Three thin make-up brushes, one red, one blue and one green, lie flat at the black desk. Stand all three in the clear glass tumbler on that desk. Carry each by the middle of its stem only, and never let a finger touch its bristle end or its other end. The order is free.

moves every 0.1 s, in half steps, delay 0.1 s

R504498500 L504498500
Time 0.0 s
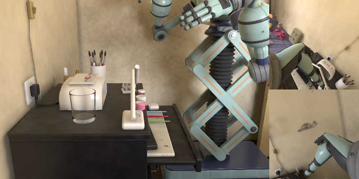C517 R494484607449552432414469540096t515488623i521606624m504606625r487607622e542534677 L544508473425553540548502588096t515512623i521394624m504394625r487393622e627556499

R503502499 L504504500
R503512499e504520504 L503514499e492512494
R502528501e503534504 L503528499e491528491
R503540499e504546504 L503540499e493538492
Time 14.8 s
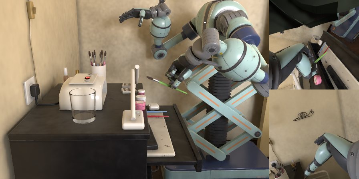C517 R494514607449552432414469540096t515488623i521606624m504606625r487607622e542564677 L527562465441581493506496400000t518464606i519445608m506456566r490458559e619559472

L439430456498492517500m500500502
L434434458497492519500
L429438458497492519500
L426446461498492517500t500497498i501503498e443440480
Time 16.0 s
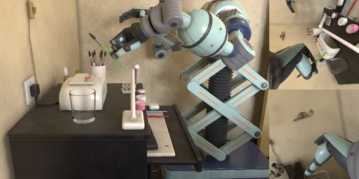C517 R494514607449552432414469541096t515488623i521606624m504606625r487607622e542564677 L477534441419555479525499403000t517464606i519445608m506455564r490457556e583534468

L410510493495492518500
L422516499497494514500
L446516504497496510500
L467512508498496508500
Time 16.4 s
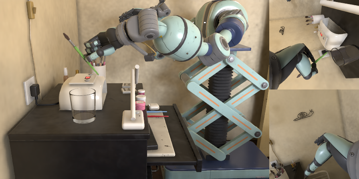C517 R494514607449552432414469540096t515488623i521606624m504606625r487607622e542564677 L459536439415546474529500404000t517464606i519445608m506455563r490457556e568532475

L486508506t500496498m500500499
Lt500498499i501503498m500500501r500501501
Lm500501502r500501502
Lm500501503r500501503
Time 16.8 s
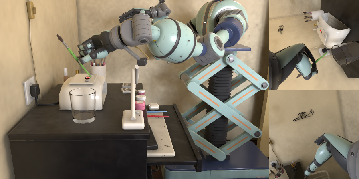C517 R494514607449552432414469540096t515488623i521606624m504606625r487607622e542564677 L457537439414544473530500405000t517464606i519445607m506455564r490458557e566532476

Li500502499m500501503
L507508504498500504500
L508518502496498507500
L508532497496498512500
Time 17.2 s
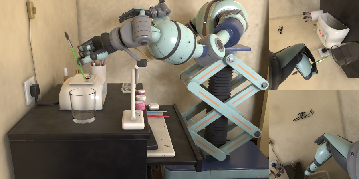C517 R494514607449552432414469540096t515488623i521606624m504606625r487607622e542564677 L457539439413541472530500405000t517464607i519446607m506456567r490458559e568535475

L511544496495498515500m500500501r500501501
L510552498496498512500
L509554500499500506500
L505546503
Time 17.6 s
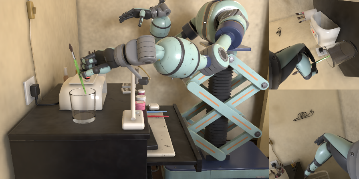C517 R494514607449552432414469540096t515488623i521606624m504606625r487607622e542564677 L457549438410534471531500405000t517464607i519446607m506456568r490459560e571543476

L505538503499500502500
L505528503
L507522504
L507514504
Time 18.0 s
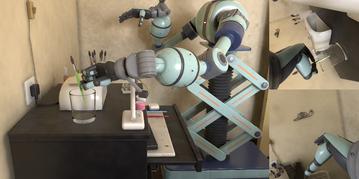C517 R494514607449552432414469540096t515488623i521606624m504606625r487607622e542564677 L457556438410533471530500405000t517464607i519446607m506456568r490459560e571546477

L505508503
hold
L504500504
hold
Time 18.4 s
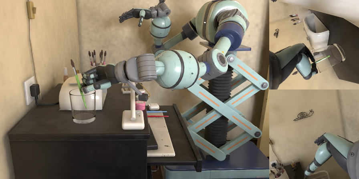C517 R494514607449552432414469540096t515488623i521606624m504606625r487607622e542564677 L457558438410533471530500405000t517464607i519446607m506456568r490459560e571546478

hold
hold
Lt500499500i500501500
Lt500501500i500499500
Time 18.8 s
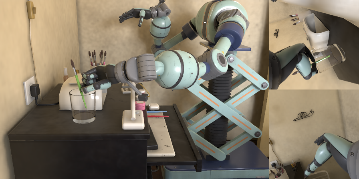C517 R494514607449552432414469540096t515488623i521606624m504606625r487607622e542564677 L457558438410533471530500405000t517464607i519446607m506456568r490459560e571547478

hold
Lt500502500i500498500
Lt500505500i499494500m500500502r500501503
Lt500507500i498491500r500501504
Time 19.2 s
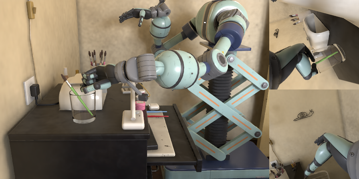C517 R494514607449552432414469540096t515488623i521606624m504606625r487607622e542564677 L457558438410533471530500405002t517467607i519443607m506456568r490459561e571546478

Lt500508501i498490500m500500502r500500504
Lt500504500m500500502r500500503
Lm500500504
Lm500500504
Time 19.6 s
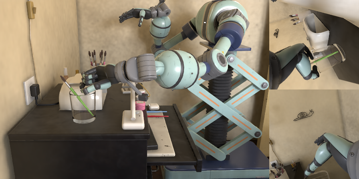C517 R494514607449552432414469540096t515488623i521606624m504606625r487607622e542564677 L457558438410533471530500405013t517473607i517433607m506457572r490460565e571546478

L510492503r500500501
L516486504
L526476506
L536466509
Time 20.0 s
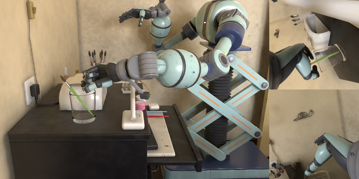C517 R494514607449552432414469540096t515488623i521606624m504606625r487607622e542564677 L460555439410533471530499405014t517473607i517433607m506457574r490460566e574548476

L551458510501500498500e539498479
L568458512503502495500
L586462512502506492500
L597470513503508490500
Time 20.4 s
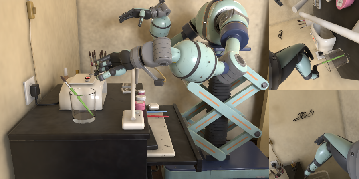C517 R494514607449552432414469540096t515488623i521606624m504606625r487607622e542564678 L473547441411537473529499404014t517473607i517433607m506457574r490460566e590547470

L602480515503510486500
L603490523504510484500
L601502531504510484500
L597516538504512484500
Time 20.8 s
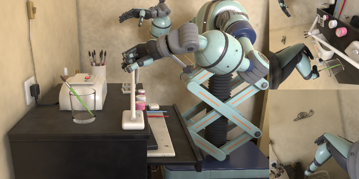C517 R494514607449552432414469540096t515488623i521606624m504606625r487607622e542564678 L495545446414547479522498403014t517473607i517433607m506457574r490460566e607548467

L590526548505512482500
L582536555505510482500
L572544561504510484500e541530516
L565550566505510485500
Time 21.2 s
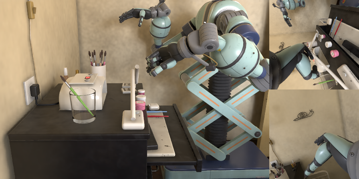C517 R494514607449552432414469540096t515488623i521606624m504606625r487607622e542564678 L513552457420558487514497401014t517473607i517433607m506457574r490460566e619556471

L559556570505510485500
L551556573503508486500
L546558577502508487500
L544558578504508488500
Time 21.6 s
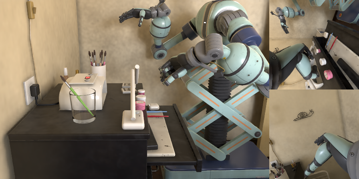C517 R494514607449552432414469540096t515488623i521606624m504606625r487607622e542564677 L525565474426566493508498400014t517473607i517433607m506457574r490460566e629565478

L540556576504508488500
L537556577503506490500e529516523
L533550573503506490500
L529542562502506492500
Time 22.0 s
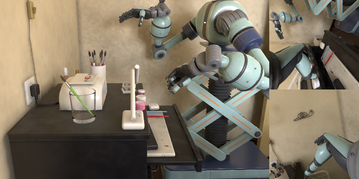C517 R494514607449552432414469540096t515488623i521606624m504606625r487607622e542564677 L533578491431572497503499400014t517473607i517433607m506457574r490460566e638570485

L520530546503504495500
L512520529502502496500
L509508513
hold
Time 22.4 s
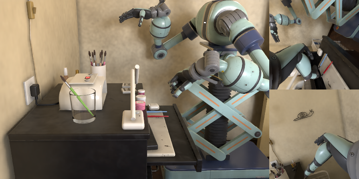C517 R494514607449552432414469540096t515488623i521606624m504606625r487607622e542564677 L537583498433574499502500400014t517473607i517433607m506457574r490460566e642572489

hold
hold
L496506500500502496500
L487514500501504489500
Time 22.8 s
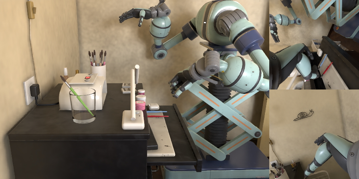C517 R494514607449552432414469540096t515488623i521606624m504606625r487607622e542564677 L536583498434575499501500400014t517473607i517433607m506457574r490460566e641572488

L473526500500504482500
L463536502499506475500
L459540502499508470500
L457542501499508470500
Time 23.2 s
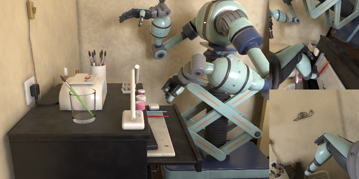C517 R494514607449552432414469540096t515488623i521606624m504606625r487607622e542564677 L529592498449586502496500400014t517473607i517433607m506457574r490460566e629566479

L460544500499508470500
L462542499500508473500
L469540500500504482500
L478540500498502490500
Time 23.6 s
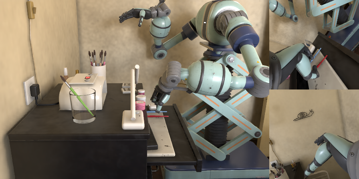C517 R494514607449552432414469540096t515488623i521606624m504606625r487607622e542564677 L520602498467594503491500400014t517473607i517433607m506457574r490460566e612561473

L486534502500502496500
L493524501
L497516501
L500508500
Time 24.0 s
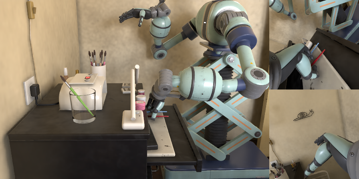C517 R494514607449552432414469540096t515488623i521606624m504606625r487607622e542564677 L518607498469595504490500401013t517473606i517433607m506457574r490460566e608563475

R503498499 L502508501i500500501
hold
L504508500t501500501i500500502
hold
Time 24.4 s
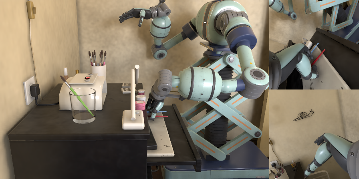C517 R494514607449552432414469540096t515488623i521606624m504606625r487607622e542564677 L517608498469595504490500401013t517473606i517433606m506457574r490460566e608563475

Lt501499501
Lt501495500i500504501
hold
hold
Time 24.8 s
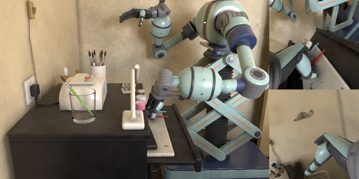C517 R494514607449552432414469540096t515488623i521606624m504606625r487607622e542564677 L518607498469595504490501401009t517470606i518435607m506457574r490460566e608563475

Li500504501
hold
Lt500498500i500504501
Li500504501
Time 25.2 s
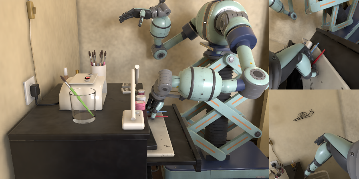C517 R494514607449552432414469540096t515488623i521606624m504606625r487607622e542564677 L518607498469595504490501401005t517468606i518439606m506457574r490460566e608563475

Lt500497501
Lt500497501i500503502
Li500503502
Lt500498500i500504501
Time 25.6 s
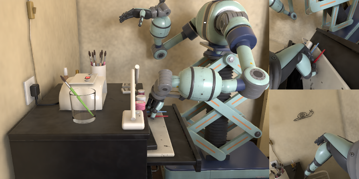C517 R494514607449552432414469540096t515488623i521606624m504606625r487607622e542564677 L518607499469595504490501401000t517464606i518442607m506457574r490460566e608563475

Lt500498500i500504501
Lt501500500i500502501
Lt501500499i500501500m500500499r500500499
Lt501498498i500503499m500500497r500500497
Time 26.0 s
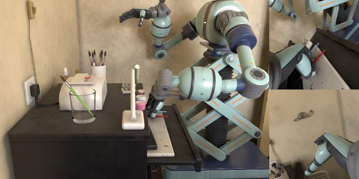C517 R494514607449552432414469540096t515488623i521606624m504606625r487607622e542564677 L518607499469595504490501401000t517464606i519444607m506457574r490460566e608563475

Lt501497498
Lm500500497r500500497e482522518
Lm500500497r500500497e480534526
Lm500500497e478538529
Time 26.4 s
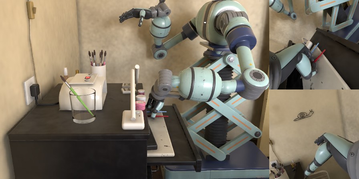C517 R494514607449552432414469540096t515488623i521606624m504606625r487607622e542564677 L518607499469595504490501401000t518464605i519444606m507456570r490460562e608566477

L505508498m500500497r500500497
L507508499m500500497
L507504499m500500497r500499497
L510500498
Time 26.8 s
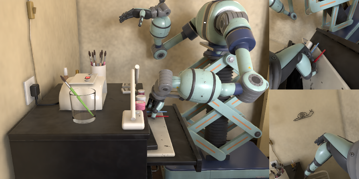C517 R494514607449552432414469540096t515488623i521606624m504606625r487607622e542564677 L518607499469595504490501401000t518464605i519444606m507456566r490460559e608568479

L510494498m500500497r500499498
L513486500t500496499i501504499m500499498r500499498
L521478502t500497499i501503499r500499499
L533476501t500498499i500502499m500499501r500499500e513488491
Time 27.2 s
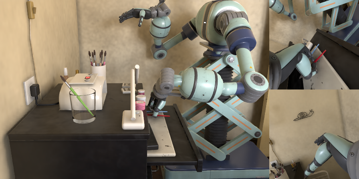C517 R494514607449552432414469540096t515488623i521606624m504606625r487607622e542564677 L521605498469595503490500401000t518464606i519444608m507456563r490458556e611567478

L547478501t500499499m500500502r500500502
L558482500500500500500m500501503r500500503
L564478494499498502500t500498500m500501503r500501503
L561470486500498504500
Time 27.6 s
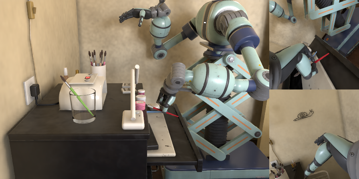C517 R494514607449552432414469540096t515488623i521606624m504606625r487607622e542564677 L532600498468595503491500400000t517464606i519444607m507456566r490458559e622565477

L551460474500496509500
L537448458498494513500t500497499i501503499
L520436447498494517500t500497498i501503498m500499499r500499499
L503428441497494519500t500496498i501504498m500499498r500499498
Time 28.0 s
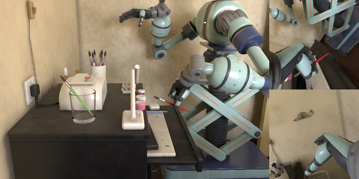C517 R494514607449552432414469540096t515488623i521606624m504606625r487607622e542564677 L540589489459591500495498400000t517464606i519444608m507456567r490458560e632565478

L490426439498492517500m500499497r500499498
L480426441498492517500r500499498
L471426443498492517500m500500498
L463428444498494517500t500498499i500503499m500501500
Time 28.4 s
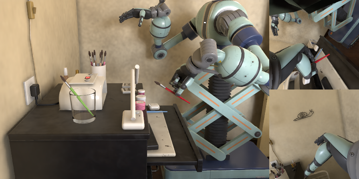C517 R494514607449552432414469540096t515488623i521606624m504606625r487607622e542564677 L534572475447585497501497400000t517464606i519444608m507455564r490457557e628561475

L457430447498494517500i500502499m500501502r500501501
L452432449499492515500m500500503r500501502
L446434451499492515500m500500503r500501503
L442438451498494517500
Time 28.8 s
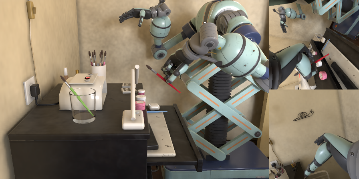C517 R494514607449552432414469540096t515488623i521606624m504606625r487607622e542564677 L523557463438578493507497400000t517464606i519444608m507456567r490458559e618553469

L440442454498494517500
L436444459498492517500
L434448462496492516500t500497499i500503498
L434454467497494514500i500504498m500500499r500500499e449432481
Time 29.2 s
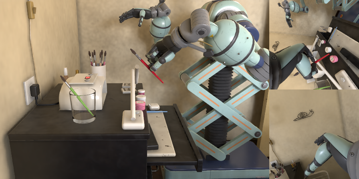C517 R494514607449552432414469540096t515488623i521606624m504606625r487607622e542564677 L507545453430570489512497401000t517464606i519444608m507456567r490458560e609541464

L438462471499494515500t500496498i501505497m500500498r500500498e453442487
L449472477500494513500m500500497r500499497e452458494
L456480480499494511500t501495497
L454482481499494511500t501495498m500499498r500499498
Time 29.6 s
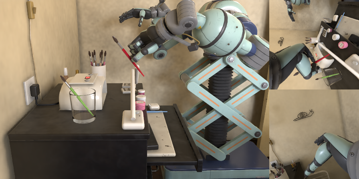C517 R494514607449552432414469540096t515488623i521606624m504606625r487607622e542564677 L493538447424564486517498401000t517464607i519445608m507456565r490457557e600532463

L442484482498494513500e413512521
L429484485497494514500e394520532
L419492488498494517500
L411498491498492517500
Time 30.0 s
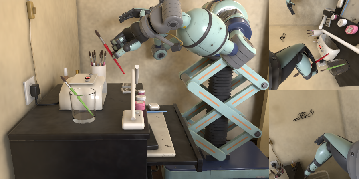C517 R494514607449552432414469541096t515488623i521606624m504606625r487607622e542564677 L477534442419555482521499402000t518464607i519445607m507455563r490457556e584533467

L414506497498492517500
L424512504496494516500
L443514507498496513500
L465512507500496509500
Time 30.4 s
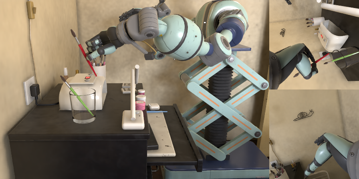C517 R494514607449552432414469540096t515488623i521606624m504606625r487607622e542564677 L459535441414546477525500403000t518464607i519445607m507455563r490457556e569532474

L483508507t500496498i501504498
Lt500497499i501503499m500500501r500501501
Li500502499m500501502r500501502
Lm500501503r500501503
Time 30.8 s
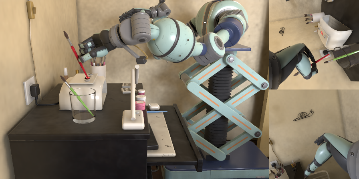C517 R494514607449552432414469540096t515488623i521606624m504606625r487607622e542564677 L456536442413544476526500404000t518464607i519445608m507455564r490458557e567532475

Lm500501503
L506506501499500502500
L506514501497498505500
L506528501498498508500
